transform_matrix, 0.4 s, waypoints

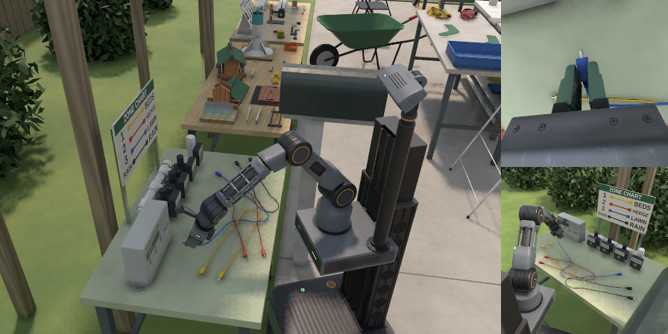R 634 55 906, 42 -19 -89, -41 -91 0, 13. Base. Camera 755 1289 2061, -22 -80 -56, -97 25 2
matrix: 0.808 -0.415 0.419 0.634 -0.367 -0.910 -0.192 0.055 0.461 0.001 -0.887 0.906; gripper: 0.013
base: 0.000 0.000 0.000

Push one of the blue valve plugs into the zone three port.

matrix: 0.813 -0.398 0.424 0.675 -0.356 -0.917 -0.179 0.062 0.460 -0.005 -0.888 0.889; gripper: 0.000
